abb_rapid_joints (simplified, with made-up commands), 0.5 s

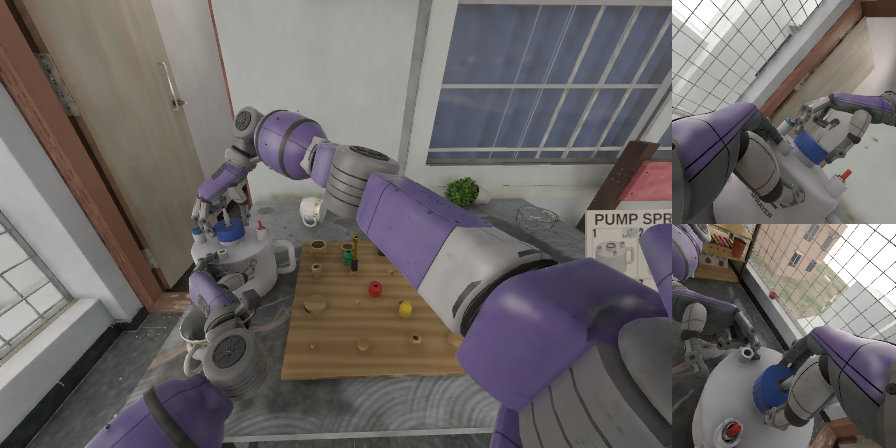R joints 127 31 -76 35 114 -88 -70, 666 -235 174, -1 0 -100, 24 97 0, 55, tips 15 10 125, 24 80 125, 6 81 125, -10 41 64. L joints 85 2 -80 91 -38 -66 160, 594 -201 132, 61 -78 -13, -79 -58 -20, 41, tips 15 -8 125, 15 -85 125, 6 -44 75, -10 -40 66. Torso joints 288. Base. Head -48 31. Camera 182 -67 444, 58 -64 -51, -74 -67 0
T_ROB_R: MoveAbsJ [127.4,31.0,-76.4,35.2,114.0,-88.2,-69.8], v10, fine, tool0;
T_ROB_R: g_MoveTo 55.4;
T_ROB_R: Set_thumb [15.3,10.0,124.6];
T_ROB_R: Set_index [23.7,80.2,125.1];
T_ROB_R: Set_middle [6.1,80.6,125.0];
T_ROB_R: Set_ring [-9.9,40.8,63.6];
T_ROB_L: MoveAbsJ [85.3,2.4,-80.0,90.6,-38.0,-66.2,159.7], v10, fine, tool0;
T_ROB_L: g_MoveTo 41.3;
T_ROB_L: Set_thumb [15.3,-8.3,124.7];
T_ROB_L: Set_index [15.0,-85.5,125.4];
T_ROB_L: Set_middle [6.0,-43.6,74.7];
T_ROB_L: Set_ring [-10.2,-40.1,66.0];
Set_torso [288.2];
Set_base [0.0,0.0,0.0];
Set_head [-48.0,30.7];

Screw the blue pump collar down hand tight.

T_ROB_R: MoveAbsJ [129.8,47.1,-85.4,71.3,99.3,-62.9,-14.3], v300, fine, tool0;
T_ROB_R: g_MoveTo 39.7;
T_ROB_R: Set_thumb [18.0,49.6,114.7];
T_ROB_R: Set_index [21.7,60.0,121.7];
T_ROB_R: Set_middle [5.3,60.4,119.5];
T_ROB_R: Set_ring [-9.9,40.8,59.2];
T_ROB_L: MoveAbsJ [85.3,2.4,-79.9,90.6,-37.5,-66.1,159.6], v10, fine, tool0;
T_ROB_L: g_MoveTo 39.2;
T_ROB_L: Set_thumb [15.3,-8.4,124.7];
T_ROB_L: Set_index [14.0,-81.7,124.9];
T_ROB_L: Set_middle [6.1,-43.6,74.8];
T_ROB_L: Set_ring [-10.4,-40.1,65.9];
Set_torso [287.1];
Set_base [0.0,-0.1,0.0];
Set_head [-47.9,30.7];
